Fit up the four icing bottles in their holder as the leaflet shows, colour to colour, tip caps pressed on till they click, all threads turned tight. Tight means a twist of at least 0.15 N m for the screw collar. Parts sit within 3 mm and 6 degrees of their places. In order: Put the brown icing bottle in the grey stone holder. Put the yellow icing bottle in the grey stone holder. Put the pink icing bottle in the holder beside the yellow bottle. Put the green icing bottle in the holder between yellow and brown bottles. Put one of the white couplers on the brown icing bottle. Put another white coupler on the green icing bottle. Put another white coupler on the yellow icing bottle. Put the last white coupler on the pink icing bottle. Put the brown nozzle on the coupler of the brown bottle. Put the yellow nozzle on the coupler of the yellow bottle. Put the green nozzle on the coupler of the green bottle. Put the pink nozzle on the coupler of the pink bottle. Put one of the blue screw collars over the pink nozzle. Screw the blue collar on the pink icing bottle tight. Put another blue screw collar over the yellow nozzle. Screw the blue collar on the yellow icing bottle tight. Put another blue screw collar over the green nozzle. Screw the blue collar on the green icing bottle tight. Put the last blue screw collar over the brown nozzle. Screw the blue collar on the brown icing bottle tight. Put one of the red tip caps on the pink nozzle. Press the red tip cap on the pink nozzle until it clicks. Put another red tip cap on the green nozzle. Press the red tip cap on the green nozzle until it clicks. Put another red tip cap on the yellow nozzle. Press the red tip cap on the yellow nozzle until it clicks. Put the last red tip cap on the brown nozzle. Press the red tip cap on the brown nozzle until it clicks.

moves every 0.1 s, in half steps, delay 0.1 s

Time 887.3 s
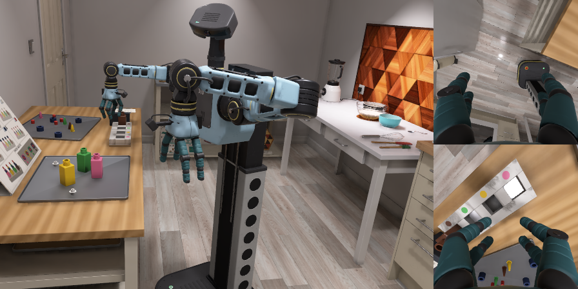C520 R383628689499600501460501408045t519470631i519530631m481531631r481470631e458577710 L487591462500600500448500585112t519566631i519434631m481434631r481566631e559549484

R494498328496476499500e416492473
R494498328498476499500
R494498330498476499500
R496500331498476499500
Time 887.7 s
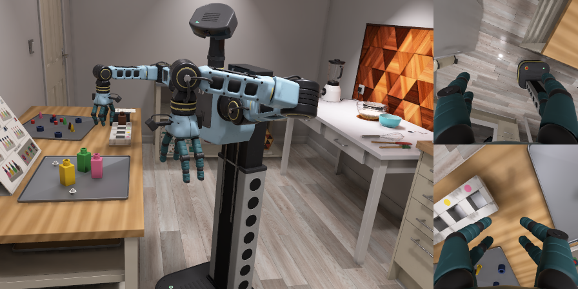C520 R381628661500600501472501404045t519470631i519530631m481531631r481470631e445576707 L487591462500600500448500585112t519566631i519434631m481434631r481566631e559549484

R496500331496476499500
R494500330496476499500
R494500330497476501500
R494500330497476501500
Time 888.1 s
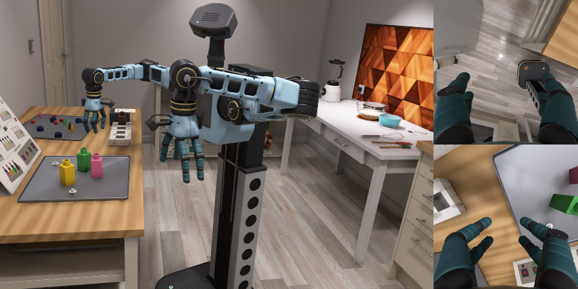C520 R380628634500600501485501401045t519470631i519530631m481531631r481470631e427572697 L487591462500600500448500585112t519566631i519434631m481434631r481566631e559549484

R496500329497476501500e406484380
R496498329498478499500e417482372
R496498331498480499500e428484363
R495498334497482501500e442486355
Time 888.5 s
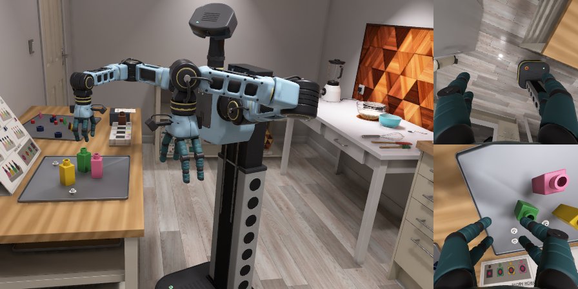C520 R378628606500600501498501400045t519470631i519530631m481531631r481470631e411570678 L487591462500600500448500585112t519566631i519434631m481434631r481566631e560549484

R494500343497482501500
R495500358497484501500
R496500375497488501500
R498504396497490501500
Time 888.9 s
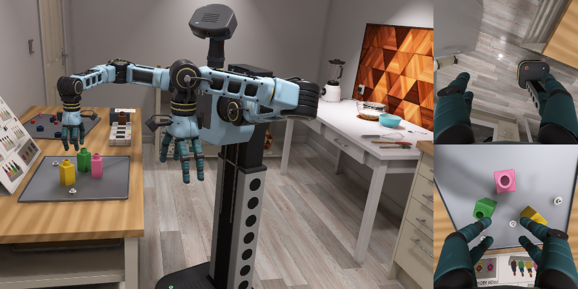C520 R377628581501600501507501400045t519470631i519530631m481531631r481470631e403568655 L487591461500600500448500585112t519566631i519434631m481434631r481566631e560550484

R500508416
R500514441497494501500
R500518462
R500514481
